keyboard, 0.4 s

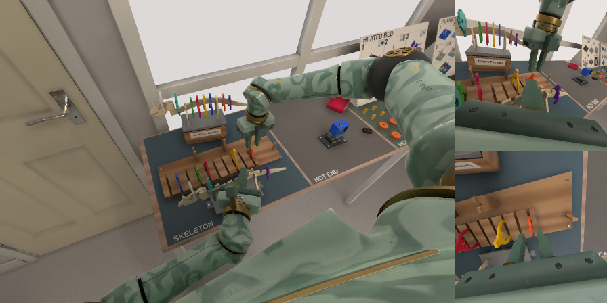R 88 551 468, 0 100 -1, 92 1 39, 24. L 48 523 330, 17 15 97, 98 0 -17, 0. Base. Head -28 52. Camera 644, 0 79 62, 100 0 0

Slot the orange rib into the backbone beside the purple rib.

R> f8 w1
